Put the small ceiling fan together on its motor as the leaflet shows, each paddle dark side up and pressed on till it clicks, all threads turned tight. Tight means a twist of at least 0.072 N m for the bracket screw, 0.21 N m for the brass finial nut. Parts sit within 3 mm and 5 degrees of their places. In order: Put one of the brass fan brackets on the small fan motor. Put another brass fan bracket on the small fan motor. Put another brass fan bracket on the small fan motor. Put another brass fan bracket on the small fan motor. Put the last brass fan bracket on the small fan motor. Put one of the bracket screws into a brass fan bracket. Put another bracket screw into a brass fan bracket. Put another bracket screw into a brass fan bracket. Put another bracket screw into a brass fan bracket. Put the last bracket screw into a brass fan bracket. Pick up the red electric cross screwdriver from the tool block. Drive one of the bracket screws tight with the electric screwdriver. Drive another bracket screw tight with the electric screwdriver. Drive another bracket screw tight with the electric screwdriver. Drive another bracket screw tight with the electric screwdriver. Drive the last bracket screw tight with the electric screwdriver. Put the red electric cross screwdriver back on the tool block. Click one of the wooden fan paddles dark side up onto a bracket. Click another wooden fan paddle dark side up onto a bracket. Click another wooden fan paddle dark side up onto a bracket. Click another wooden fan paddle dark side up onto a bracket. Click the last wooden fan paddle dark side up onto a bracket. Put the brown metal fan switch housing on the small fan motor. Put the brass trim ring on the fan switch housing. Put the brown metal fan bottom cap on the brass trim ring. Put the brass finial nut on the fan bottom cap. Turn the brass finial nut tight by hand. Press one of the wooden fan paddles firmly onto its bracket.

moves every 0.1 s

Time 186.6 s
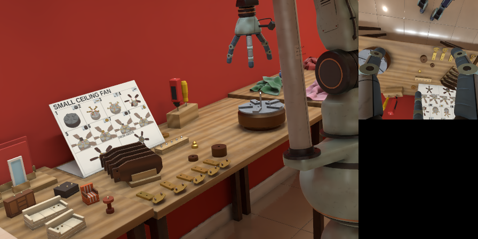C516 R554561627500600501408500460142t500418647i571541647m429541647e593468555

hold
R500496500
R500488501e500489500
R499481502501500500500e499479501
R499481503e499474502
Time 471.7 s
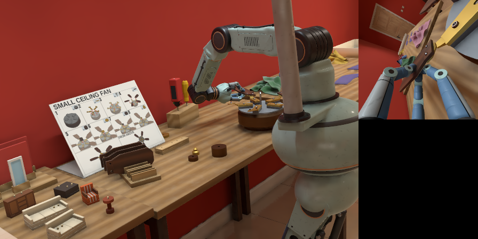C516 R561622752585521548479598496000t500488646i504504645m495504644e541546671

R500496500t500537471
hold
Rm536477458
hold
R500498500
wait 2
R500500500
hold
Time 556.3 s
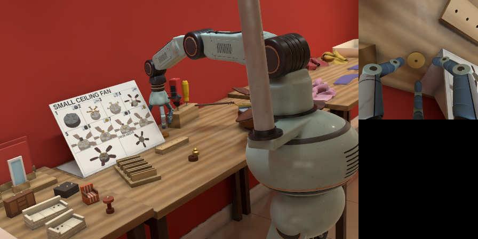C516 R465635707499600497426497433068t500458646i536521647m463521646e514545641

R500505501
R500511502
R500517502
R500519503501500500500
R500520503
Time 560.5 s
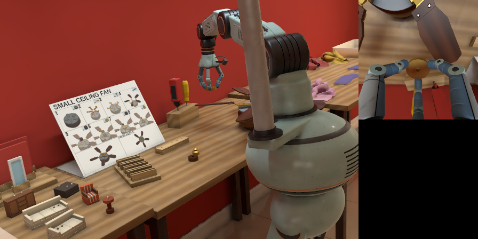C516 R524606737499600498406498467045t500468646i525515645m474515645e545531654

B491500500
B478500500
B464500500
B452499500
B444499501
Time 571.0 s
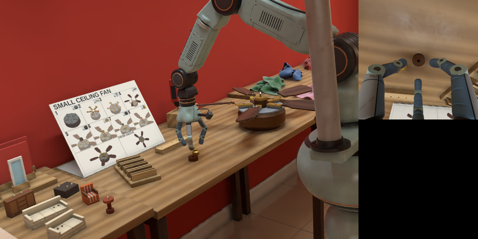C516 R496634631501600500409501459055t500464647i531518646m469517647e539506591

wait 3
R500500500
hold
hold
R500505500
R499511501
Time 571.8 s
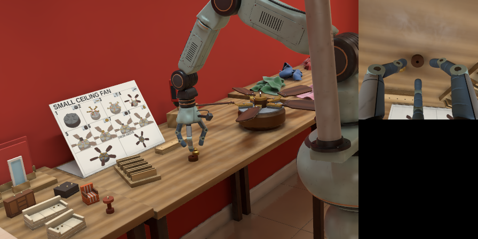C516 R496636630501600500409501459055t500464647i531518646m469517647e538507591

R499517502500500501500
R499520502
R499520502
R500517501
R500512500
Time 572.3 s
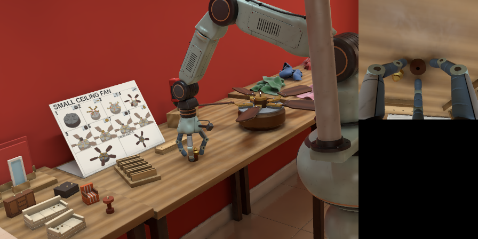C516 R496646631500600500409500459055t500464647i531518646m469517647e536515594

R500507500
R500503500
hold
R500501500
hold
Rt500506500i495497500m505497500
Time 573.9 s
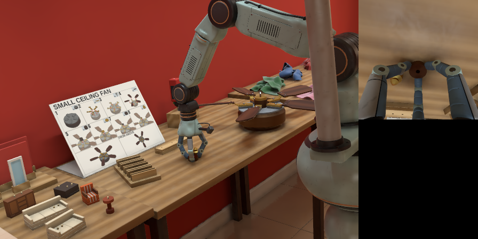C516 R496647631500600500409500459032t500475645i521512645m480512644e536516594

R501488502500501500500i491495497
R503480509500502500500
R506472517500503500500
R510466527500506500500
R513464536500508500500
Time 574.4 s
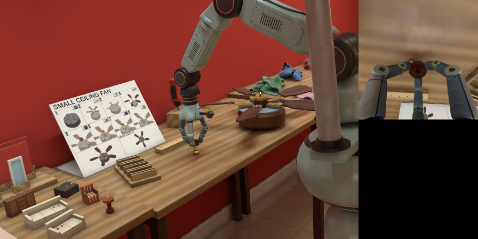C516 R499633640499600500406500466032t500475645i521512645m480512644e541509595

R517466543500508499500t500503499i495498498m504497499
R521467546500509499500
R525469547500510500500m505497498
R528472546500510500500
R531474546500510499500
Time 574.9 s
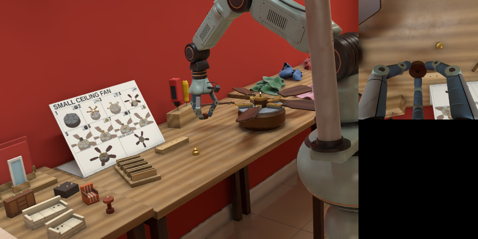C516 R512616665500600500401500483033t500475645i520512645m479512645e552506603

R533476545500510499500t500504499m506497498
R536478545500510500500i494496497m507497497
R539480542500510500500t500505498
R543483541500511500500
R545485539501511500500i495498498m506497498
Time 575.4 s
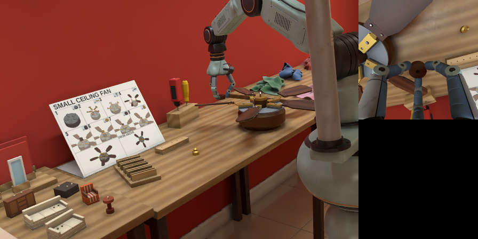C516 R533604689500600499400500503032t500475645i521512645m480512645e564511613

R548488536501510499500t500503499m505497498
R551491534500510499500t500504499i494497498m506496498
R553495531500510500500t500506498i492496497m508495497
R554497528501510500500t500507497i491495496m509495496
R552501524501510500500
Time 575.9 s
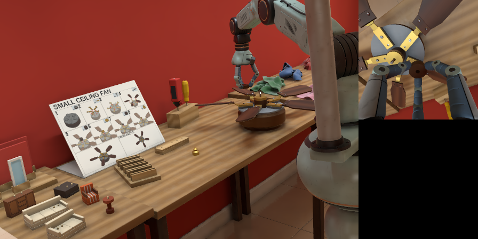C516 R562601706500600500402500522032t500475645i520512645m480511645e578520622

R547505519500509500500t500507498
R538506514500507500500
R526505509501505500500
R513503504m509495496
hold
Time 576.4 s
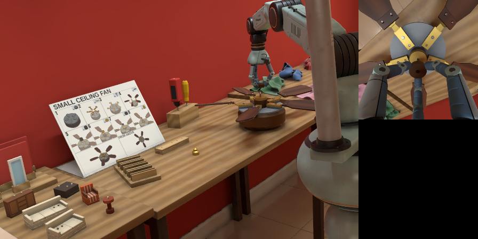C516 R577603711500600500405500531032t500475645i520512645m480512645e587527626

hold
hold
R500500500
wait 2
R500501500
R500503500
R500504500499500499500
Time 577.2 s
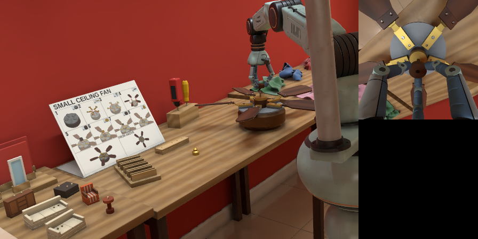C516 R577604711500600500405500531032t500475645i520512645m480512645e587527626

R499505500
R499504500
R500504499
R500504499
R500504500
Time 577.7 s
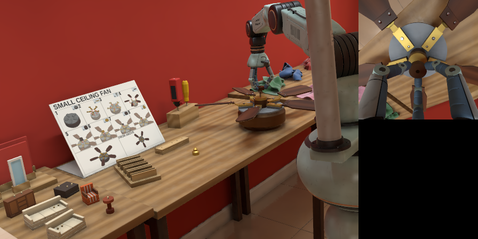C516 R577606711501600499405501531032t500475645i520512645m480512645e587529626

R500504500500500499500
R500504500
R500504500
R500504500
R500503500
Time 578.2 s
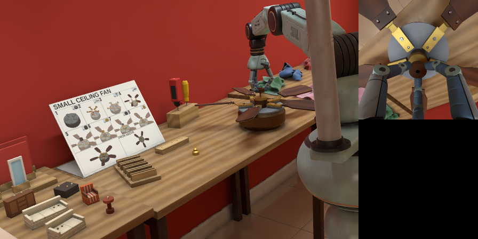C516 R577609711502600499405502531032t500475645i520512645m480512645e586530627

R500503500
R500503500
R500504500
hold
hold
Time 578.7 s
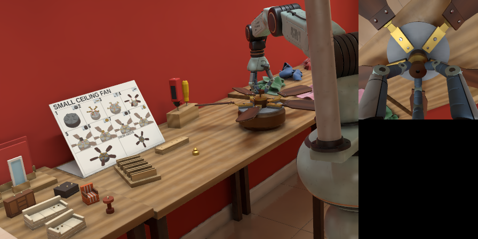C516 R577610711502600499405502531032t500475645i520512645m480512645e586531627

hold
R500503500
R500505500
R500507500
R500507500
R500506500
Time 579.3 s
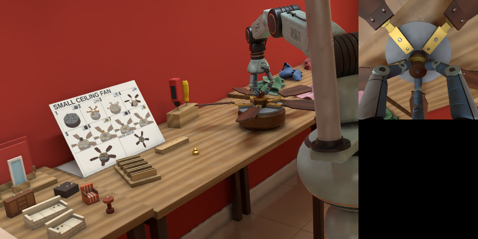C516 R577613711502600499405502531032t500475645i520512645m480512645e586532627

R500505500
hold
hold
hold
Rt500503498i496498498m505498498
Rt500500501i499500500m501500500
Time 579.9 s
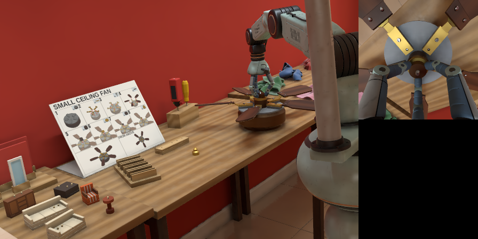C516 R577614711502600499405502531032t500475645i520512645m480512645e586533627

Rt500498500i502501500m498501500
Rt500496500i503502500m496502500
Rt500496500i504502500m496502500
hold
Rt500497501i504502501m497502501
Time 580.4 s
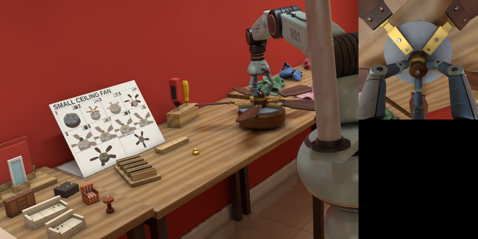C516 R577614711502600499405502531041t500470646i524514645m475514645e586533627

Rt500497500i503502501m497502501
Rt500497500i503502501m497502501
Rt500498500
hold
Ri501501501
Rm499501500
R500498500
R500494500
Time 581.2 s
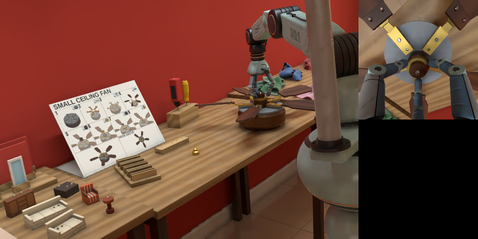C516 R577614711502600499405502531050t500467646i529517647m472517646e586532627

R500490500
R500487500
R500487500
R500489500
R500493500
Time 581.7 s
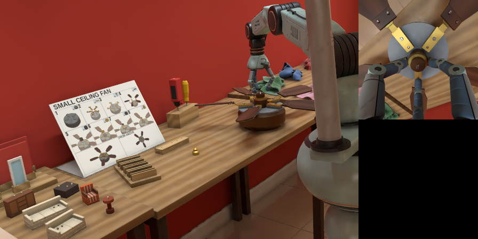C516 R577608711502600499405502531051t500467646i529517647m471517646e586529626

R500497500
hold
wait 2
Rt500493503i506503502m494503503
Rt500477505i520511504m480511505
Rt500464503i533519502m467519502
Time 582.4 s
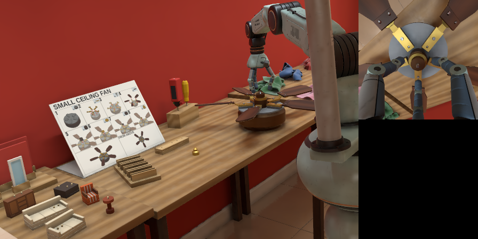C516 R577607711502600499405502531078t500452651i540523650m459523651e586529626

Rt500460498i535520498m465520498
Rt500474496i525514496m475514496
Rt500486496m488507496
hold
Rt500498499i501501499
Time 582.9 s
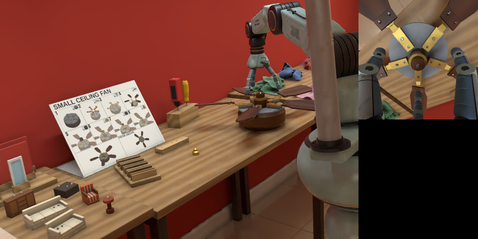C516 R577607711502600499405502531142t500418647i571541647m430540647e586529626

hold
R499500500500499500500t500506500i495497499m505497500
R491501497500497500500t500513500i490494500m511494500
R480502493500494500500t500512500i490495500m510494500
R466504488500490500500t500509500i491495500m509495500
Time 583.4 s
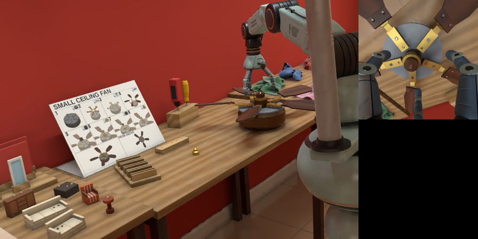C516 R572607710502600499404502527126t500429647i562536647m439535647e584527626

R457506484500488500500t500506500i491495500m510495500
R451509479499486500500t500505500i491495500m510494500
R448510475499484501500t500505500i491495500m509494500
R448513472500483501500t500507500i491495500m510494500
R450513470500484500500t500508500i491494500m510494500
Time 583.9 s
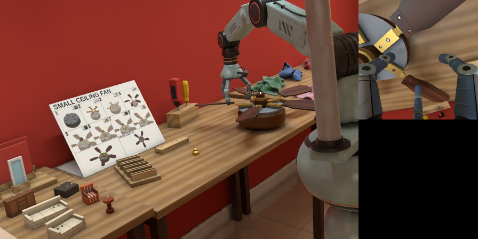C516 R543613696502600500400502496096t500440647i547528647m454526647e570521620

R453515467500484500500t500508500i491494500m510494499
R455516465500484501500t500508500i490494497m510494494
R457517462500484501500t500508500i490494493m511494490
R460517461500484501500t500508500i489494489m511494488
R462519458499484501500t500511495i490495488m504498494
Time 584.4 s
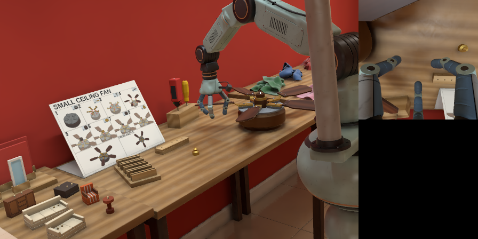C516 R520623675501600500406501466062t500453647i531518638m471516636e557515611

R465520457499484501500t500512491i496498494m503498495
R467521455500484501500t500512488i497499496
R469521454500484500500t500510493i499499498m502499498
R474521456500485500500t500505501i495497497m505498497
R479521461500487501500t500499501i500499500m501500500
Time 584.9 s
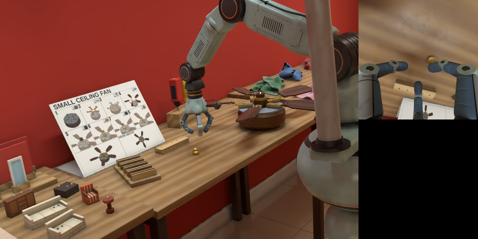C516 R503634651501600500420501440044t500468638i525515632m475515632e545513602

R484517469499490501500t500500496m499500500
R489512478499493500500t500501497i499500500m500499500
R495506489t500503498i495498498m504497498
Rt500501498i501501500m499501500
R500500500500500501500
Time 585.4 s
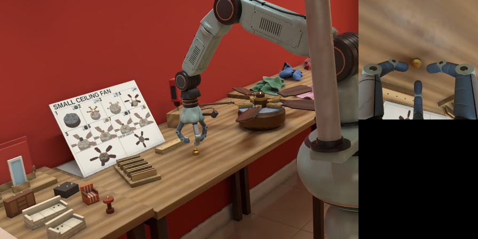C516 R499639643500600500426500433042t500469633i524514632m475514631e541514598

hold
hold
hold
R500505501
R500511502
R499517502
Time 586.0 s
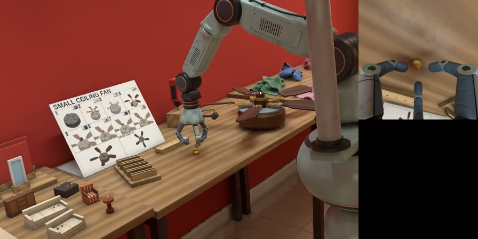C516 R499640643500600500426500433046t500469632i527516632m473516632e540516599

R499520502
R500520502
R500516502
R500512501
R499508500
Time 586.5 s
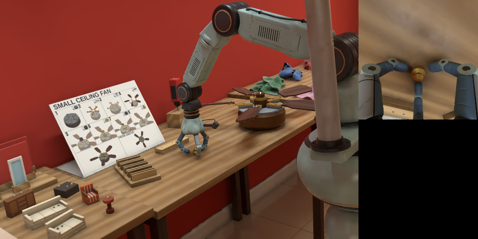C516 R499650644500600500426500433046t500469632i527516632m473516632e539523601

hold
R500501500m500500501
R500501500500500499500t500501500i498499499m502499499
Rt500503500i494497498m505497498
Rt500506498i491495496m509495496
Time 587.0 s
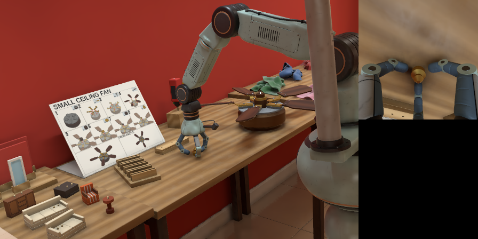C516 R499651644501600500426500433043t500470632i525514631m475515631e538524601

hold
Rt500506498i493496498m507496498
Rt500505499i495497499m505497499
Rt500505500i495497500m504497500
Rt500504499i496497499m504497499
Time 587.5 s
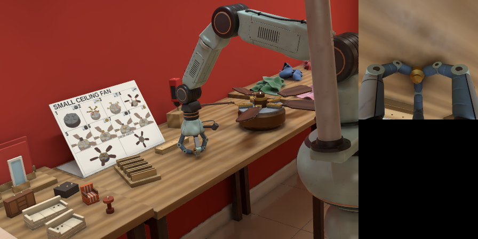C516 R499651644501600500426500433024t500478630i516509629m484509629e538524601

Rt500505499i495497499m505497499
R500496500t500506499i494497498m506497499
R501491501m506497498
R504484507500499500500t500505498i494496497
R507478515500498500500i494496496m506496496
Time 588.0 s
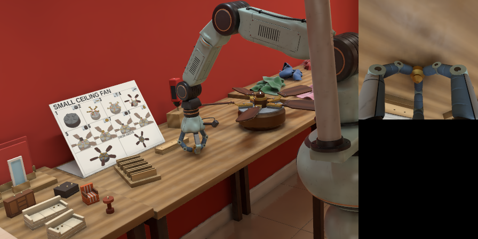C516 R499647646501600500426500433022t500479632i516510631m484510630e539522601

R513474525500496500500
R519473534500494500500
R525473541500493500500
R528474545500493500500
R531475545500493499500
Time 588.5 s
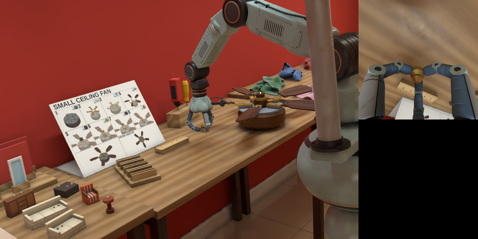C516 R510633665500600500434500425022t500479632i516509631m484510630e549517607

R534477542500492499500
R537477542500492500500
R539479540500492500500
R542480539500492500500
R544481536500492500500
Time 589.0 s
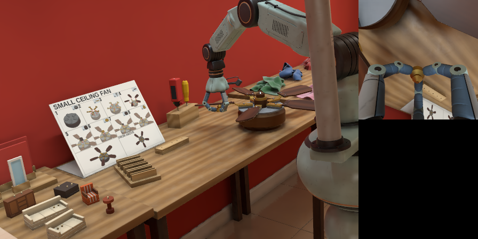C516 R531621687501600499446500416022t500479632i516509631m484510630e562520616

R546481534500492500500
R548482532500492500500
R550484528500492500500
R551485526501492500500
R550487523501492500500
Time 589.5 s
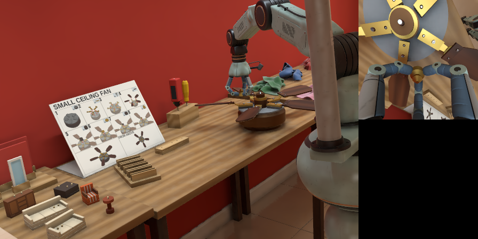C516 R558611704500600500460500409022t500479632i516509631m484510630e577524623

R548489519500493500500
R539492514500494500500
R529495510500495500500
R516497506
R506499502
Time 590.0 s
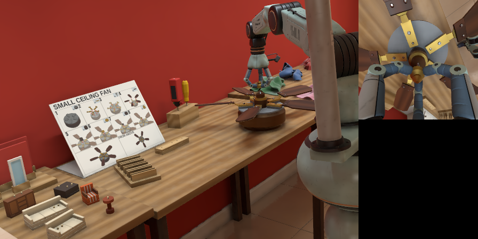C516 R577607711500600499469499405022t500479632i516509631m484510630e587529627

hold
hold
hold
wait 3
R499502500
R499504499
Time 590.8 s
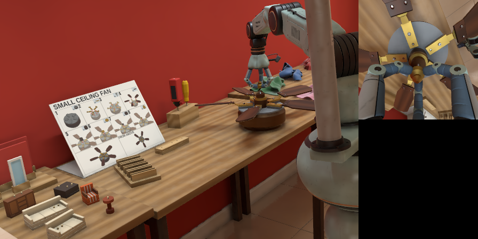C516 R577608711500600500469500405022t500479632i516509631m484510630e587530627

R499505499
R500504499501499500500
R500504499
R500504499
R499505499
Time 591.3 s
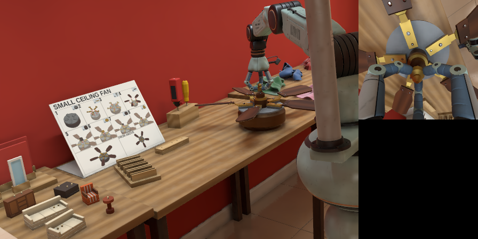C516 R577610711500600500470500405022t500479632i516509631m484510630e587529626

R499504500
R500504500
R500504500
R500503500
R500503500
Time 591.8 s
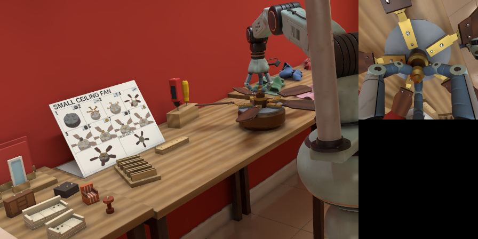C516 R576612711500600500470500405022t500479631i516509630m484510630e587529626

R500504500
R500505500
R500503500
R499503500t500504498i493497496m506497496
hold
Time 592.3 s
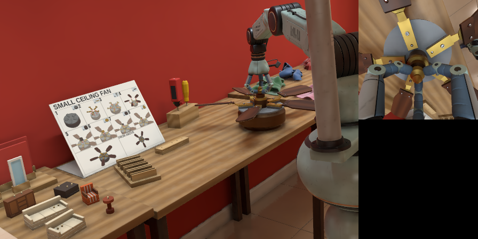C516 R576614711500600501470501405022t500479631i516510630m485510630e587530627

hold
R500500500
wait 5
R499500500500524500500t500505498i491495494m507496496
R499500500500548500500
R500500500500556500500
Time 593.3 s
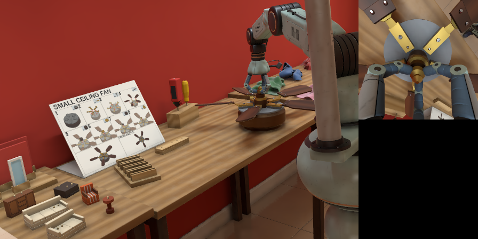C516 R576614711500600501439501421022t500479631i516510631m485510630e587530627

R500500499500557500500
R500500499500556500500
R500501499499556500500
R500501499499557500500
R500501498500558500500
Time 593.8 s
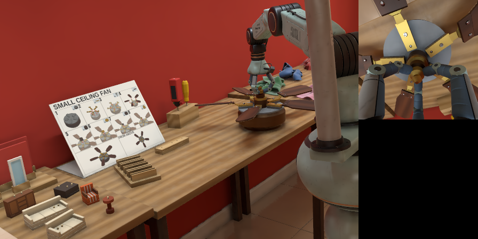C516 R576614711500600501401500515022t500479632i514510630m484509630e587530627

R500501498500557500500
R500500498500556500500i493495495m510496495
R500500498499557500500
R500501498499556500500
R500501498500557500500i493494494m510494494
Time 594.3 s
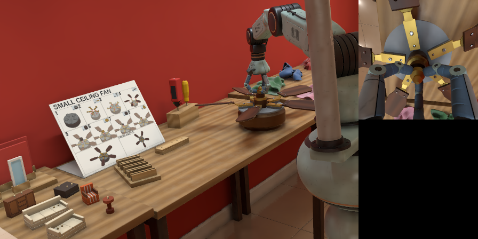C516 R577614711501600501466500594022t500480631i514511631m484512630e587531627

R499501498500556500500
R499501497500556500500m509493494
R499501497500557500500
R498501498500557500500
R498501498500557501500
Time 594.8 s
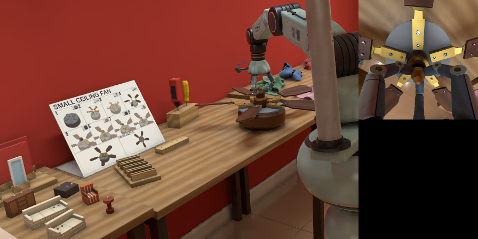C516 R577614711501600501558499581022t500481631i515511631m485512630e587530627

R498501498500556501500m508492494
R498501498500557500500
R498501498499556500500i491494494
R497500498499556500500
R497500499500557500500
